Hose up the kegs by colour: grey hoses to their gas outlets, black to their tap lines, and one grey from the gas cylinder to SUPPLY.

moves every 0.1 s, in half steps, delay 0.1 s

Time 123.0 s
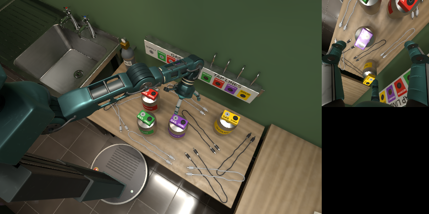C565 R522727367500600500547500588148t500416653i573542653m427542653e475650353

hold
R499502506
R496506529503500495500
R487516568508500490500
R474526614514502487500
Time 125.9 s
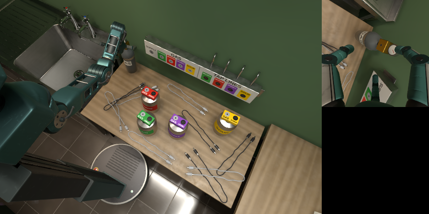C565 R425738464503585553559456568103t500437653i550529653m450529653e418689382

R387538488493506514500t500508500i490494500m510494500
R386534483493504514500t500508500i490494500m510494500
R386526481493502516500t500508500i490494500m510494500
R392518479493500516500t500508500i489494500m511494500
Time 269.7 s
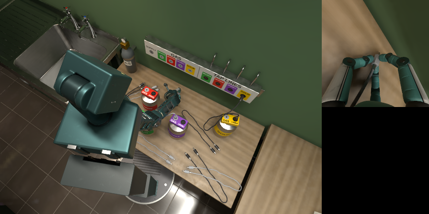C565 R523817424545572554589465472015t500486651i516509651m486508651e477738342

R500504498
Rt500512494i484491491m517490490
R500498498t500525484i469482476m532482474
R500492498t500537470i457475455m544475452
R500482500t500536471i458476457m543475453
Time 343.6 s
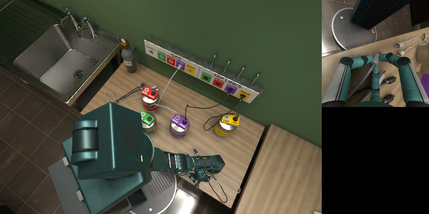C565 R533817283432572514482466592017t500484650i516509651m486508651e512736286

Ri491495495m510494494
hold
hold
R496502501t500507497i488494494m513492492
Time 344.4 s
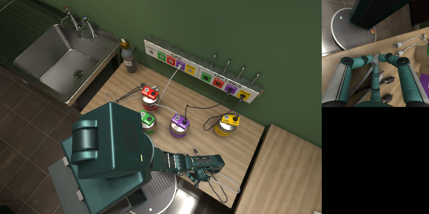C565 R532815283432572514482465592015t500484650i515509650m487507650e510737285

R500470500t500511494i485492491m517489489
R500478500t500512493i484491490m518489488
R500490500t500513493i483491489m519488487
Ri482490489m520487487
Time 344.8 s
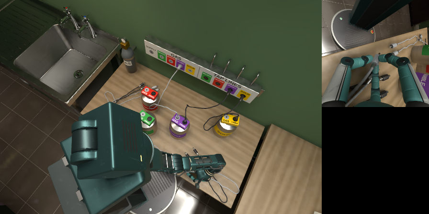C565 R532810283432572514483465592015t500485650i515509650m487507650e507738285

Rt500514493i481490488m520487486
Rt500515492i480489488m521486485
Ri479489487m522486485
Rt500516491i479488486m522485483
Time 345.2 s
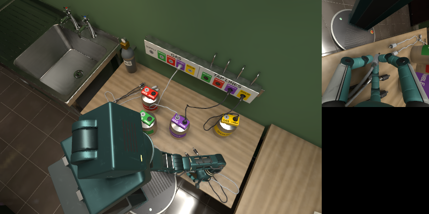C565 R532810283432572514483465592014t500485650i514508650m488507650e507738285

Rt500517490i478488485m523485482
R500496500t500518490i477488485m524484482
R506478499i476487484m525484481
R514456499t499519489i475487483m525483480
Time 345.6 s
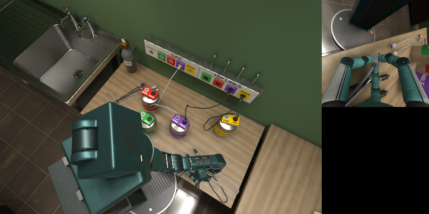C565 R532810283432572514483465592014t500485650i514508650m488507650e507738285

R522434499t499520488i475486482m526483479
R524430499i474486481m527482478
R516454499t499521487i473485480m527482477
Rt499522487i472485479m528481476
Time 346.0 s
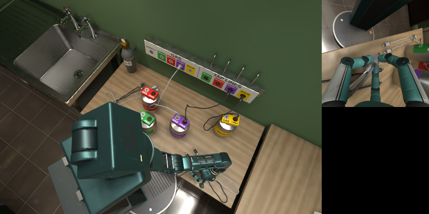C565 R537797283432572514482465592013t500485649i514508650m488507650e508738285

Rt499522486i471484478m529481475
Ri471484477m529480474
Rt499523485i470483476m530480473
Rt499524485i469483476m531479473
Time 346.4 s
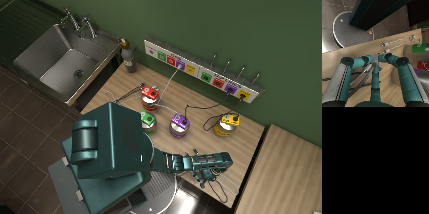C565 R537797283432572514483465592013t500485649i514508650m488507649e508738285

Rt499525484i468483474m531479472
Rt499525483i468482473m532479470
R510496500499498496500t499526483i467482472m532478470
R533488501500494488500t499526482i467482471m533478468
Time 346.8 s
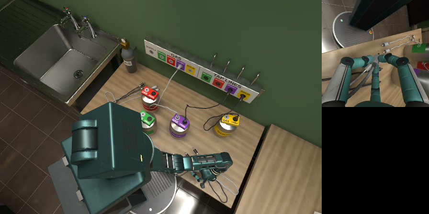C565 R537797283432572514483465592013t500486649i514508650m488507649e508738285

R560476502499488476500t499527482i466481471m534477468
R586464503497482466500t499528481i465481469m534477466
R601450506496480460500t499528480i465480468m535477465
R608434510497480458500t499524484i469483474m531479471
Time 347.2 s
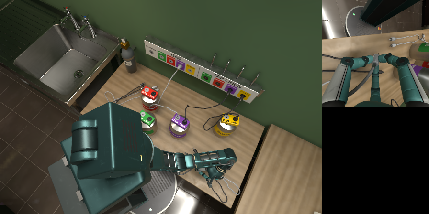C565 R551791283445583507468471590013t500486649i514508650m488507649e511737286

R601422516496482460500t499524484i469483475m531479472
R592410520496484462500t499524485i469483475m531479472
R581400524495486464500t499524485i469483475m531479472
R575392525494486462500t499524484i469483475m531479471
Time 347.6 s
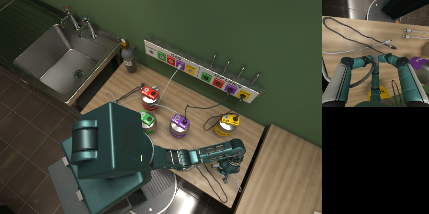C565 R574772287473596499449487585013t500486649i514508650m488507649e518732291

R567390527497488464500t499526483i467482473m533478469
R559386529499490464500t499530479i464480467m536476463
R551382528497490464500t499533475i461478460m539474456
R543380530497490464500t499533474i460478459m539474455
